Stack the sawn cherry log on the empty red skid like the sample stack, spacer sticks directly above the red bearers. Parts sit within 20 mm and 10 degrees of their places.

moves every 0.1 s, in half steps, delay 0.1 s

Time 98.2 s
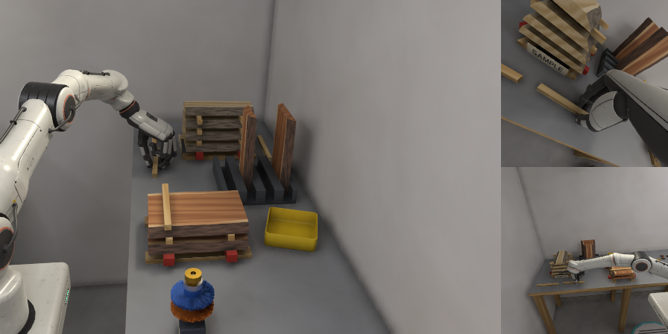C525 R431675617499600500599501516013t520546678i534581679m509581679r486557593l470556585e394593504

Rt501510497i499498499m500497498r500500499l500500499
Rt502514496i499497498m500496497r500500496l500500496
Rt502516496i499496498m500495498l501500496
R503506495t502515496r500500496l501501496
R501492496i499495498m499494498r500500496l501501496
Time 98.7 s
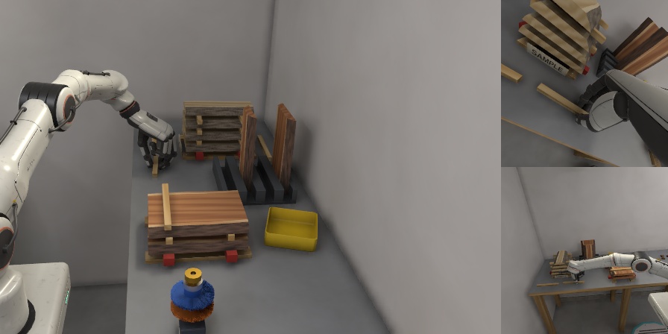C525 R432675617499600500599501516012t521547677i534581678m509580678r486557590l470556581e394593504

R503472495i499494498r499500496
R507436494m499493497r499501496l500501497
R514412491r500501496l500501497
R535408480500498500500
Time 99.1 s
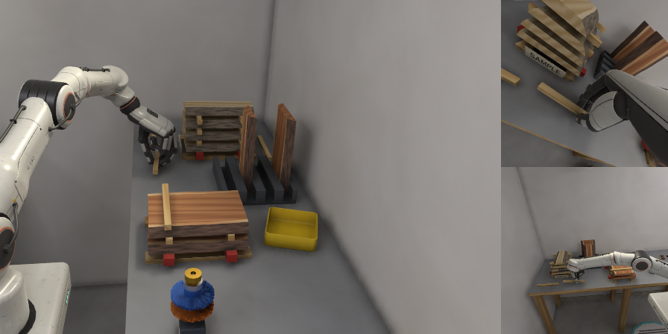C525 R433669616500600500599500516011t521548677i534581678m509581679r486557586l470557577e394590503

R554420468498498500500r500501496l500501497
R576436455498498500500
R586454446
R589468438498498498500r499502499l500501499
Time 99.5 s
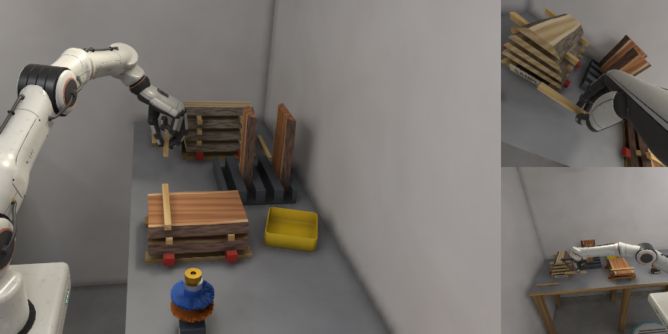C525 R443652610500600499598500517011t521548677i534581678m509580679r486558581l469559574e399579497

R586470434498498498500
R581472429
R577472424498500500500t501513496r500502499
R570474419
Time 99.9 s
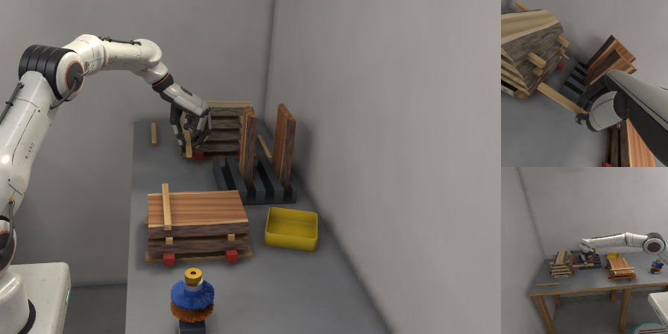C525 R463646596500600498598500519011t521548677i534581678m509581679r486560580l469560573e406567486

R567476416498498500500
R564478408
R558480408
R554484402500500498500
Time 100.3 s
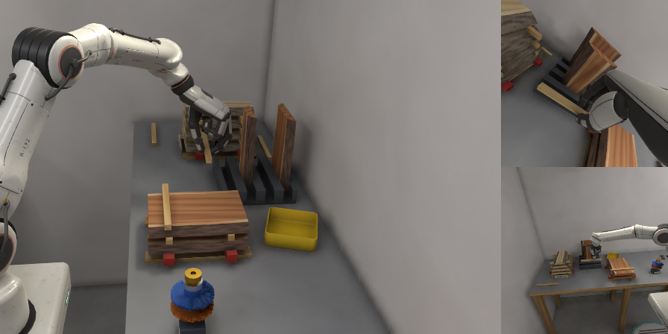C525 R477641578499600497598501520011t521548677i534581678m509580679r486561579l469560573e409557474

R548486399
R541488397500500500500
R534490394
R527494392500500500500
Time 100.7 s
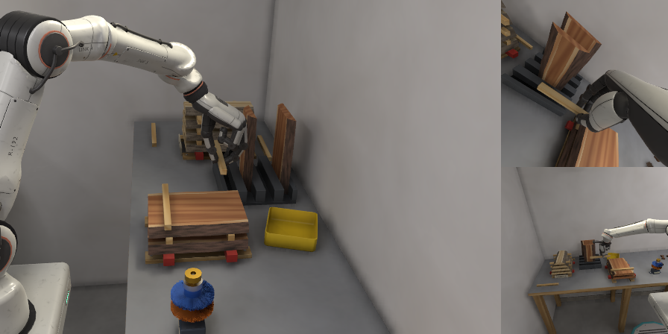C525 R488639556500600498598501521011t521548677i534581678m509580679r486561579l469560573e409548458

R523496391
R516500388502502500500
R510504389
R505512401
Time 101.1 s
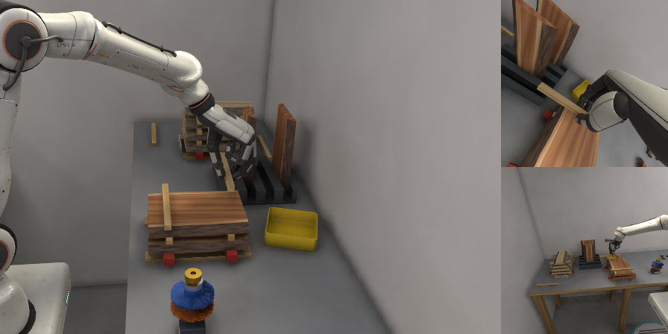C525 R494639533500600499598501521011t521548677i534581678m509581679r486561579l469560573e404541443

R502522418500500500500
R500530453
R500532480
R499520496
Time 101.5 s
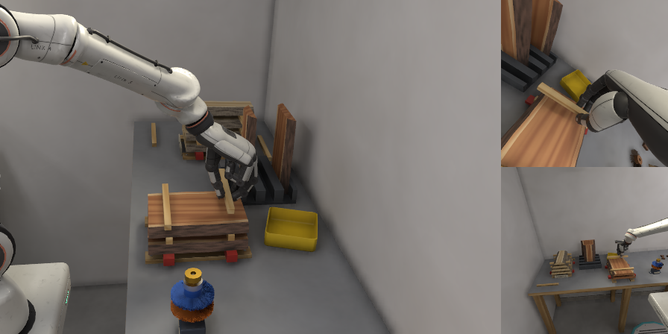C525 R494643516499600501598500521011t521548677i534581678m509581679r486561579l469560573e400539434

hold
hold
hold
R500506502
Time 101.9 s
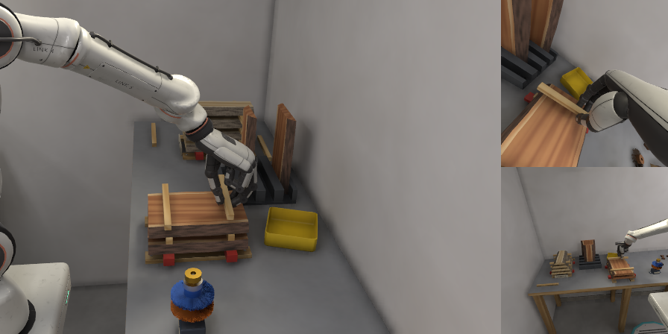C525 R494646515499600500598501520011t521548677i534581678m509580679r486561579l469560573e400539435

R503516503500498498500
R503520503500496498500
R500518502
R500516500
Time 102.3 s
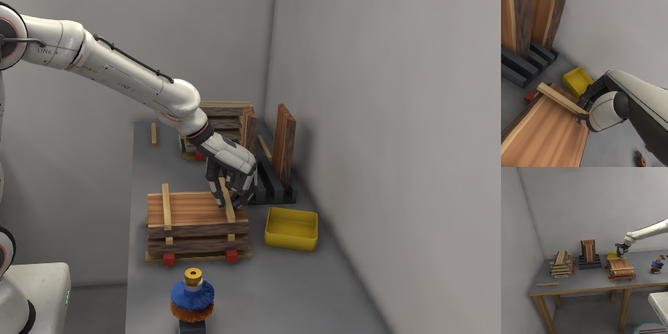C525 R495649516500600499598500522011t521548677i534581678m509580679r486561579l469560573e402539436

R500512498
hold
hold
R500498498
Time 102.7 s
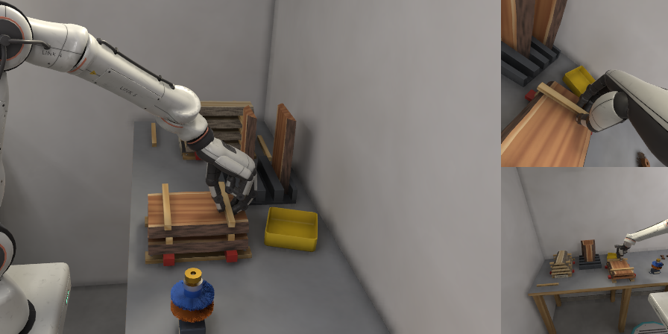C525 R495652517500600500598500522011t521548677i534581678m509580679r486561579l469560573e403540437

hold
Rt500510498i499495499m500495498
Rt500503499i500498499m500498499
Rt500499500i500501500m500501500
Rt500499500i500502500
Rt500499500i500503500m500502500
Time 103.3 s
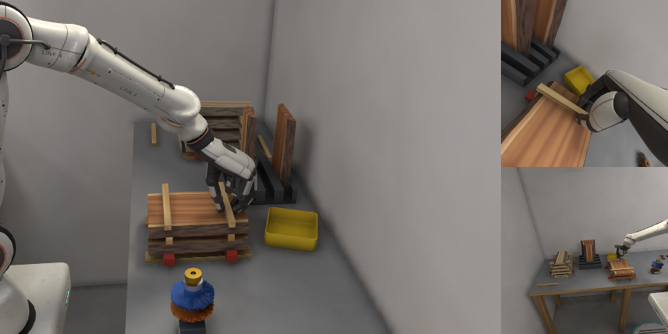C525 R495652517500600500598500522013t520547677i534581678m509581679r486561579l469560573e403540437

Rt500498500i500503500m500503500
Rt500495500i500506500m500507500r500499502l500499502
Rt501497499m500506499r500500505l500500504
Rt501499499r500497508l500498505
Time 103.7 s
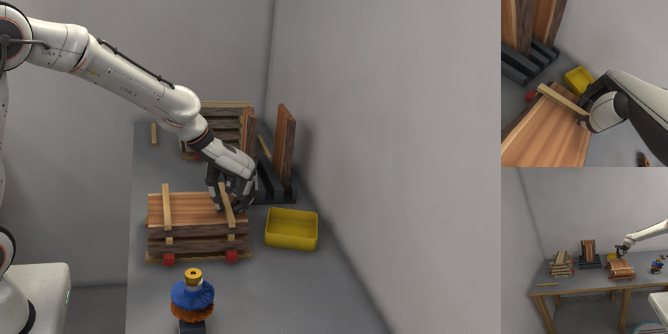C525 R495652517500600500598500522020t520544678i534586678m509585679r486561580l469559573e403540437

Ri499501500r500499504l501497508
Rt500501500r500496506l502496505
Rr500498507l501499503
Rl501500503
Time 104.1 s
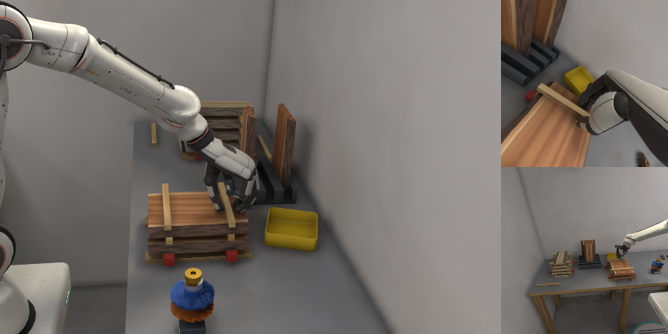C525 R495652517500600500598500522024t521543677i534589678m509589678r486558587l469556581e403540437

Rr500500503
hold
R500496498t500498500i500503500m500503500l500500501
R498480498t500494500i500506500m500506500
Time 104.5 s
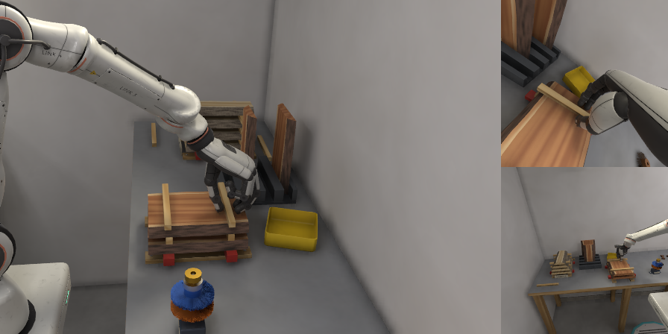C525 R495652517500600500598500522024t521544677i533589678m509589678r486557593l470556584e403540437

R498460498
R499434496
R501414494r500500501
R509398486
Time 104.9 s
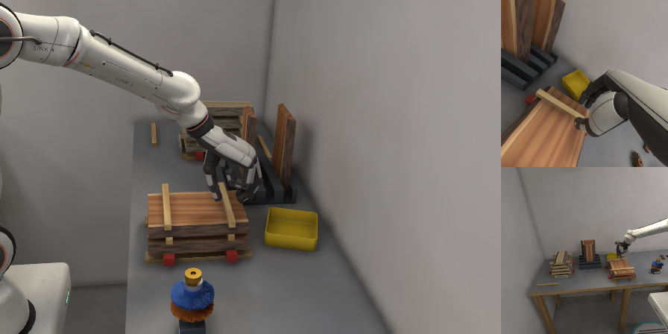C525 R495642517501600500598499522035t521538677i533595678m509595678r486557593l469556584e400539435

R519400473502500498500
R537412455501500496500
R552430437501500496500
R563450423501500494500
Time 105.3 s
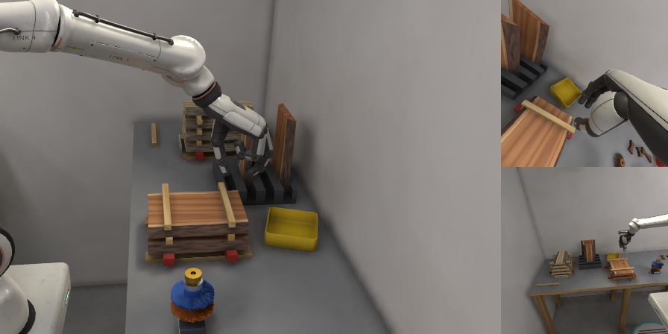C525 R501622510503600501597497522036t521538677i533595678m509595678r486557594l469556584e395538428

R567464416502500491500
R569470415502502491500
R567472416502502491500
R567474416500502490500
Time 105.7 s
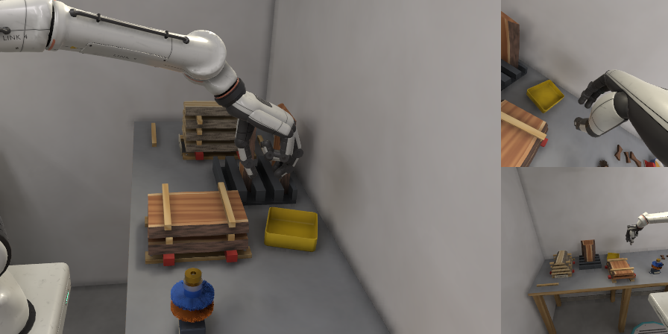C525 R516614492508600502597492522036t521538677i533595678m509595678r486557594l469556584e393537425

R567474416500502490500
R567474416502502489500
R569474415502502489500
R567474416500502492500
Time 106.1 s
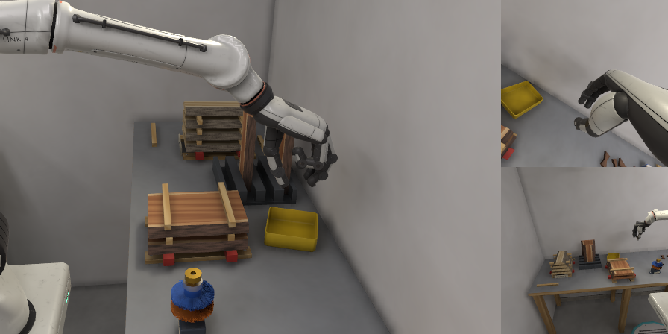C525 R531608474514599504597485521036t521538677i533595678m509595678r486557594l469556584e395537425

R566474418500502492500
R561476423502502489500
R554478431
R539482446501502494500
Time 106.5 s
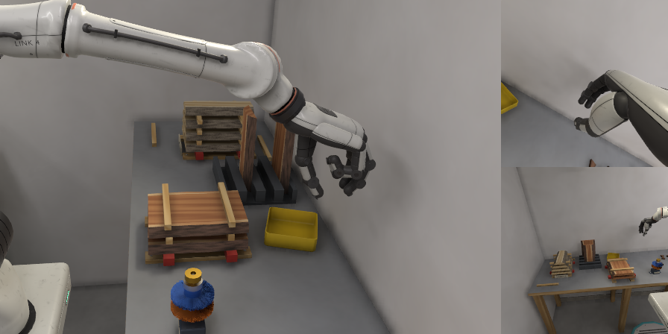C525 R546603457520598505596480520036t521538677i533595678m509595678r486557594l469556584e401538424

R525488466501502494500
R511494485
R501498496
hold
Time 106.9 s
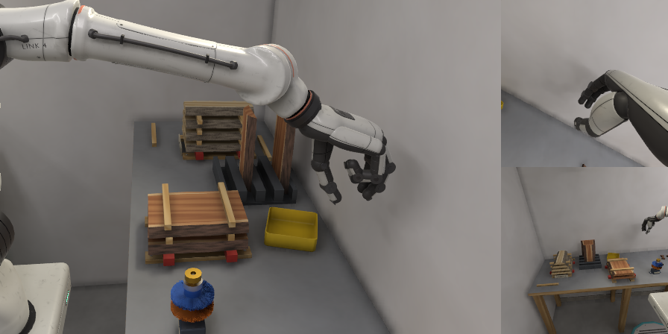C525 R551601451522597505595477519036t521538677i533595678m509595678r486557594l469556584e405539424

hold
hold
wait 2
R496498499
hold
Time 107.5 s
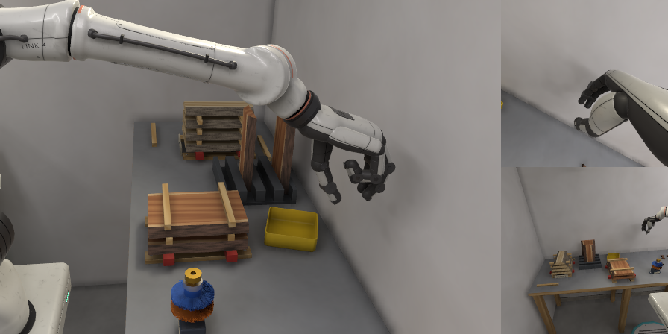C525 R551601451523597505595477519036t521538677i533595678m509595678r486557594l469556584e405539424

hold
hold
B500502500
B500509500
B500519500
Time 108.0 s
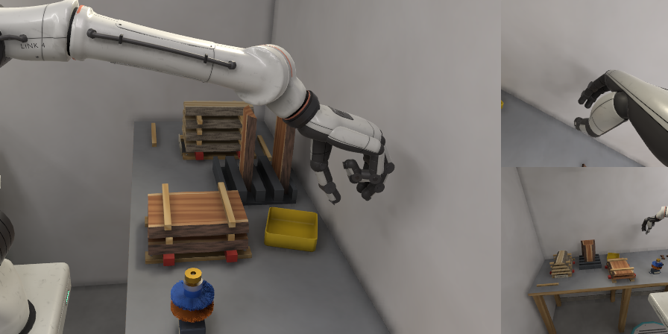C525 R551601451523597505595477519036t521538677i533595678m509595678r486557594l469556584e404539424

B500530500
B499539501
B499548501
R497498503 B500555500
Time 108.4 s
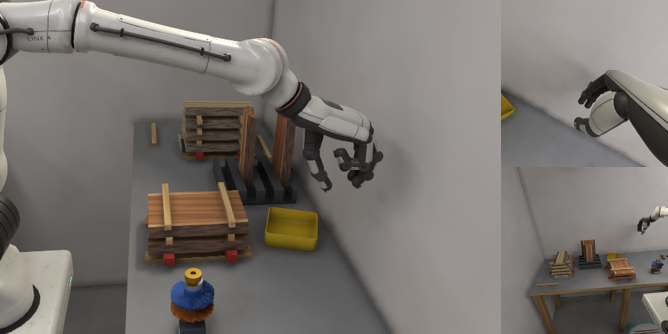C525 R548601465522597505595477519036t521538677i533595678m509595678r486557594l469556584e402539436

B500559500
B499563501
B499567501
B500568501
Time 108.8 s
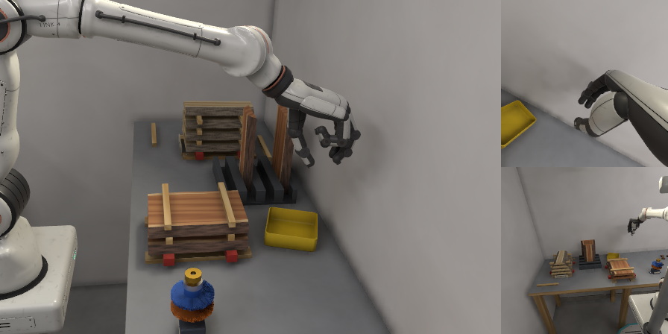C525 R542601492522597505595477519036t521538677i533595678m509595678r486557594l469556584e396539461

B500568501
B499565501
B499562500
B500557500
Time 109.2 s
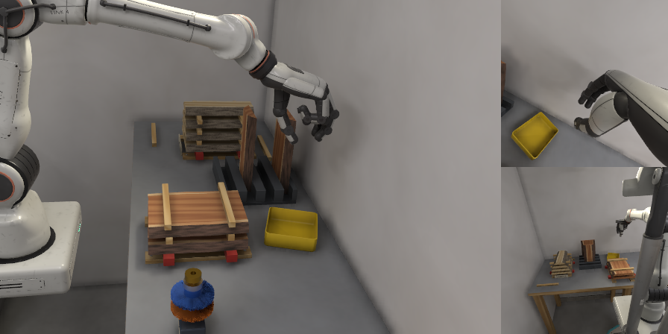C525 R536601521522597505595477520036t521538677i533595678m509595678r486557594l469556584e390539489

B500549500
B500542501
B499533501
B499524500
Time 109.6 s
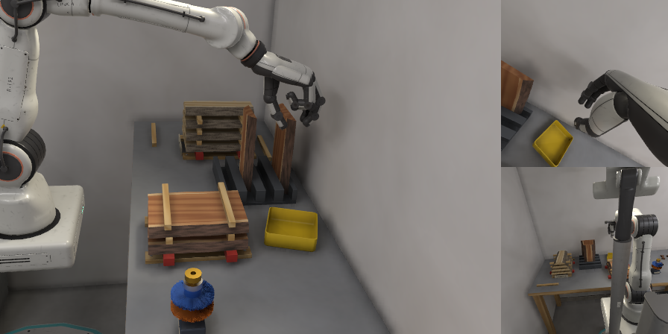C525 R531601541523597505595477520036t521538677i533595678m509595678r486557594l469556584e385539511

B500513500
B501506500
B502511500
B504524500
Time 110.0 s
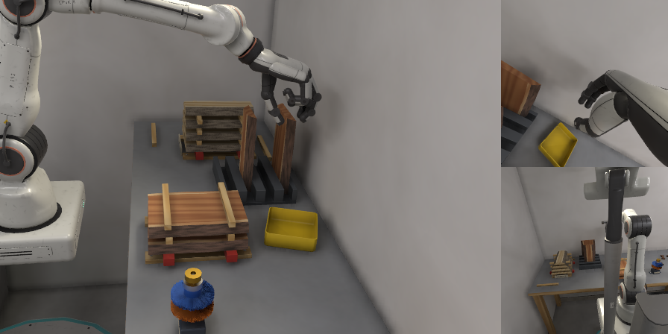C525 R530601546523597505595477520036t521538677i533595678m509595678r486557594l469556584e384539518

B507539500
B509549500
B510555501
B510559501
